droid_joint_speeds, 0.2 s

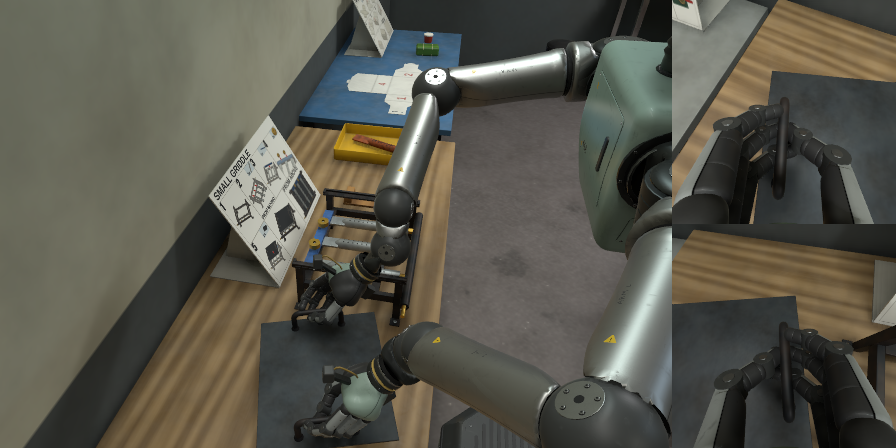R joints 83 -4 -115 81 -45 -41 -121, 607 142 124, 63 20 -75, 31 -95 1, 0, tips 0 -9 143, 23 9 146, 0 9 146, -23 -10 139. L joints 81 70 -119 120 -26 -55 -137, 529 376 124, 63 21 -75, 32 -95 0, 0, tips 0 7 143, 23 -10 146, 0 -6 146, -23 11 137. Torso joints 817. Base. Camera 388 836 933, 18 -76 -62, -97 -23 -1

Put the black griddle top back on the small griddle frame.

[0.29, 0.10, 0.46, 0.37, -0.81, 0.01, 0.54, 1.00, 0.000, 0.000, 0.000, 0.000, 0.000, 0.000, 0.000, 0.000, 0.000, 0.000, -0.007, -0.005, 0.41, 0.26, 0.41, 0.35, -1.06, 0.28, 0.43, 1.00, 0.000, 0.000, 0.000, 0.000, 0.000, 0.000, 0.000, 0.000, 0.000, 0.000, 0.000, 0.000, 0.000, 0.000, 0.000, 0.00]
